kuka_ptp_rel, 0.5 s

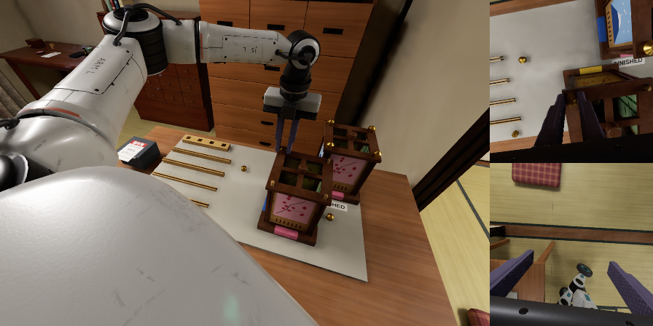R joints 154 58 -137 56 -72 115 -126, 400 -570 501, 0 0 -100, -91 -41 0, 128. L joints 105 49 -109 86 -80 84 62, 520 310 239, 0 0 -100, 46 -89 0, 21. Torso joints 391. Base. Head 46 45. Camera 126 59 623, 49 52 -70, 73 -69 0

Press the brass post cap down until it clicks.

R: PTP_REL {A1 0.13, A2 0.15, A3 -0.03, A4 0.10, A5 -0.07, A6 0.02, A7 -0.02}
L: PTP_REL {A1 0.28, A2 -0.14, A3 0.16, A4 -0.17, A5 0.19, A6 0.55, A7 -0.02}
L: GRIP(34.7)
